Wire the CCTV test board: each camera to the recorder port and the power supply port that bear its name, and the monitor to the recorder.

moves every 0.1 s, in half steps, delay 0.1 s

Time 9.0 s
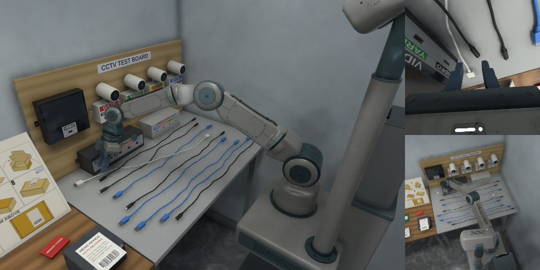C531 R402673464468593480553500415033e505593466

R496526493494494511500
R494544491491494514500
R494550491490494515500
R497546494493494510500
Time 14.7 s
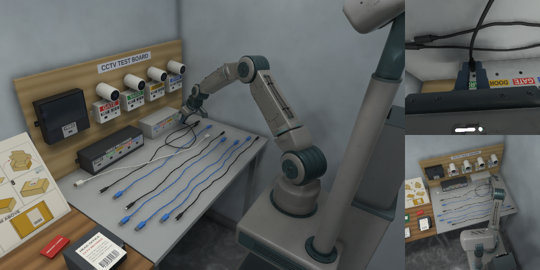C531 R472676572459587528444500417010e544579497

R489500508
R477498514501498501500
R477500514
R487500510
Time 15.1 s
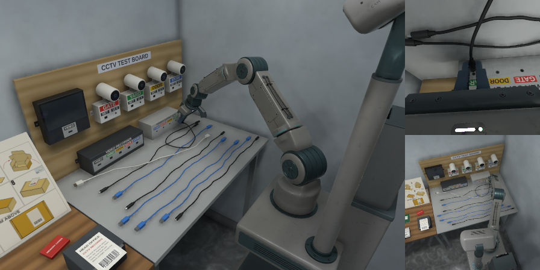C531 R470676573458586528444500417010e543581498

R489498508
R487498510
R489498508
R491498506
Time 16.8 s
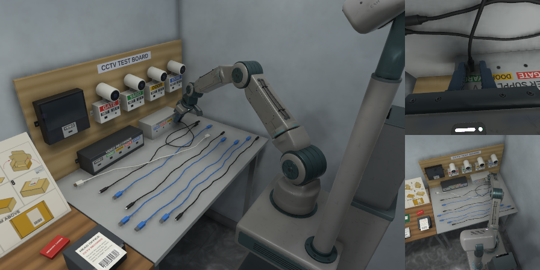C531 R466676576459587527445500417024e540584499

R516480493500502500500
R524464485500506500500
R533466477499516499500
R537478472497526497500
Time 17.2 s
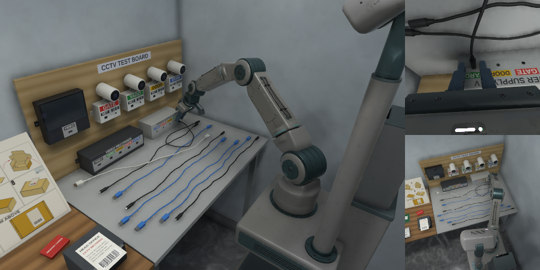C531 R469672574459587528443500418024e542580497

R537488475497534497500
R534494478499536499503
R529500478497536500500
R527502479496536499500
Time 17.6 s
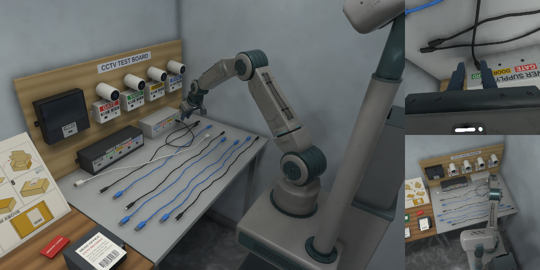C531 R477669569468588536425500433027e539572487

R527502482497538497500
R529502481497538497500
R527500479499536499500
R527500482497536500504
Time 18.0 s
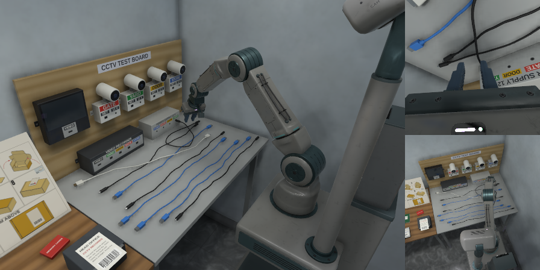C531 R483669564480589541410500457027e533569477

R527502482496536499500
R527502482496536499500
R526502481497536500500
R527500482497536500503
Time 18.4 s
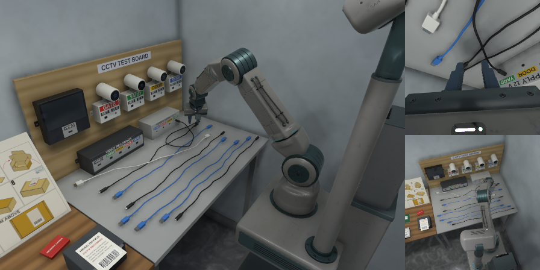C531 R490670561492590542401499483031e526569469

R527500482497536500500
R527500479496538499500
R527500479496538499500
R526498481497536500500
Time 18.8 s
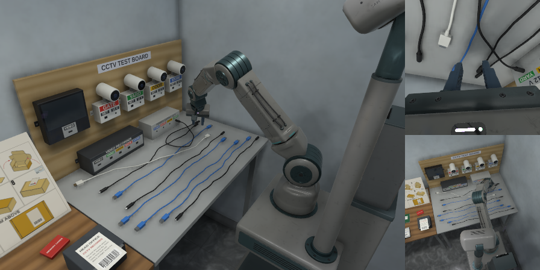C531 R496670556504591541401499511034e521570463

R527498482499536501500
R526500481497536503500
R524504482496534501500
R523506483497530500500
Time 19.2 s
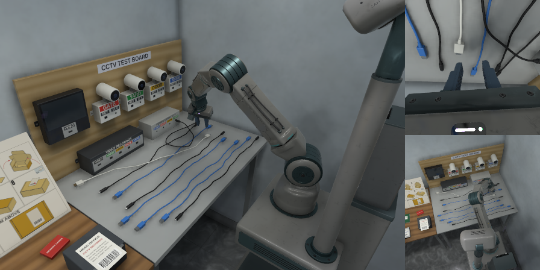C531 R502669552515592536409499541034e517572458

R516514488497522500500
R511518492499516501500
R506514497500508500500
hold
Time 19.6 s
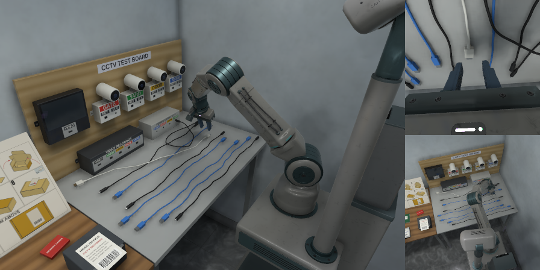C531 R505672549520593532416499554034e515574458

hold
hold
R506512503504502496500
R508526506510506493497
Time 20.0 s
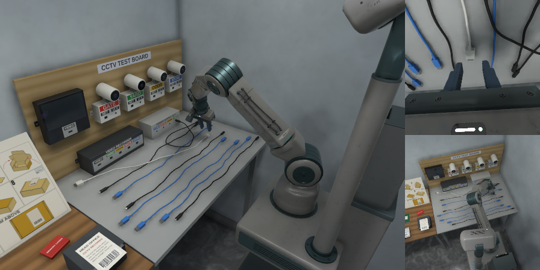C531 R505673549521592532417499555034e514575457

R508542506514508489500
R510548507514506489500
R507544504510504493500
R504532501
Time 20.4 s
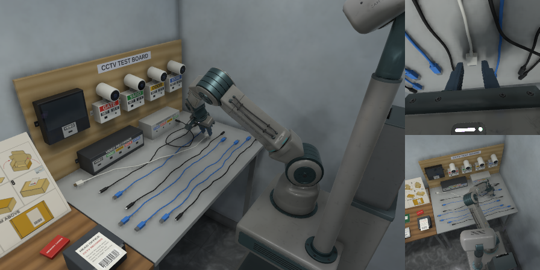C531 R507682551529587539419500559031e506585455

R503516500
hold
R500508500499500499469
hold
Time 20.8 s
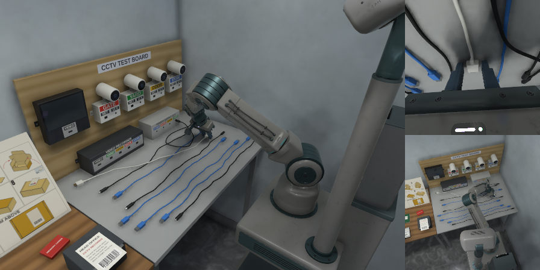C531 R508684551530587540420500560031e505586455

hold
hold
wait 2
R494484506
R489458508
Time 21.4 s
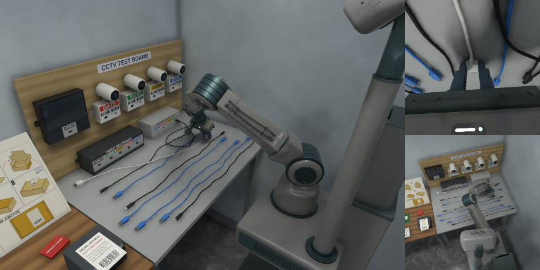C531 R508684550531587540420501560020e505586455

R483426508501498501500
R473410507500496500500
R465402501500492500500
R456402492500488500500
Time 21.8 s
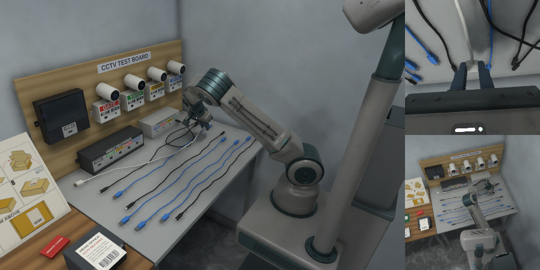C531 R504670552529587541419500558020e508580453

R447408479500484500500
R434422466500478500500
R424440453500470500500
R419458442500466500500e514478454
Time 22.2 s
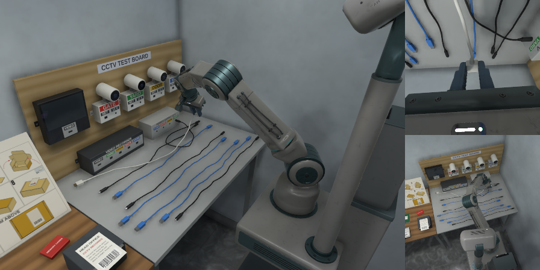C531 R490649547522587545411500545020e514571444

R416478433500464500500e509484452
R418494429500462500500
R419506428500462500500
R419514428500462500500
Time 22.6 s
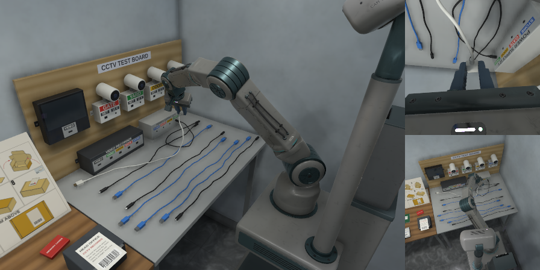C531 R472645532509587549402500519020e517567435

R418520426500462500500
R422524425500462500500
R424528426499462501500
R422530425499462501500
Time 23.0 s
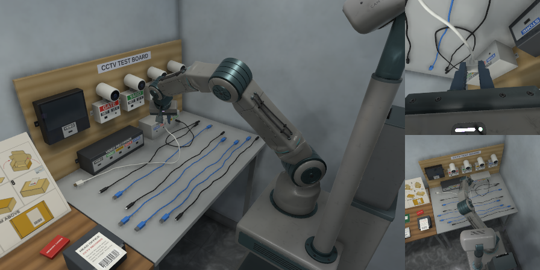C531 R455650515495587550401500490020e517567429

R424532424500462500500
R425536422500462500500
R426538424500462500500
R428538425500462500500
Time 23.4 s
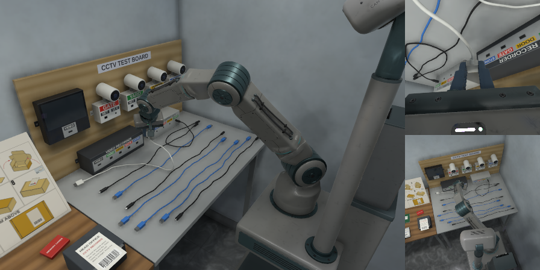C531 R438657499481587546408500462020e514570426

R428538425499460501500
R428540425499460501500
R431542425500462500500
R428542425500462500500
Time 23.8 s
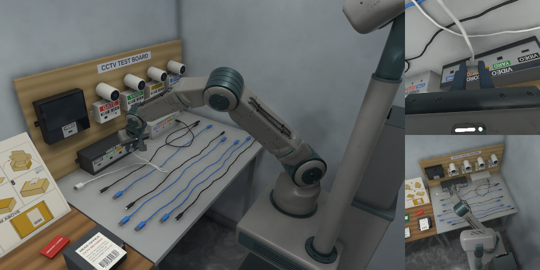C531 R423666482468587538423500436020e510574425

R429540432500464500500
R433538448499468501500
R443528472500478503500
R458516496500488503500
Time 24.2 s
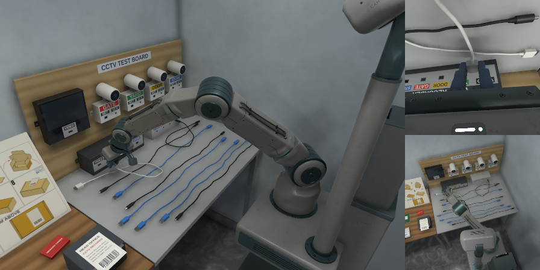C531 R409673470461587530440500420020e505580427

R477506502
hold
hold
hold
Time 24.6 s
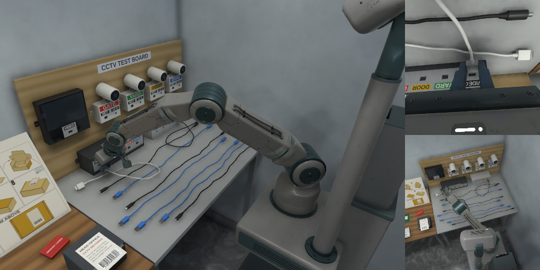C531 R403676469458586528444499417020e502584430

hold
hold
hold
hold
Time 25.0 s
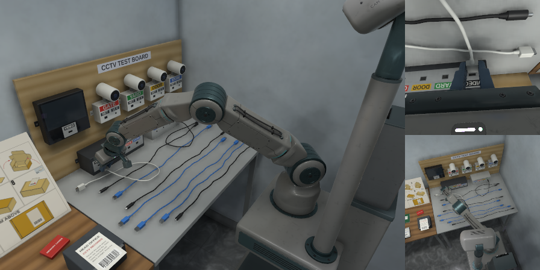C531 R403676469458586528444499417020e502584430

R497500506500500497500
R493502510
R491504511
R491500511
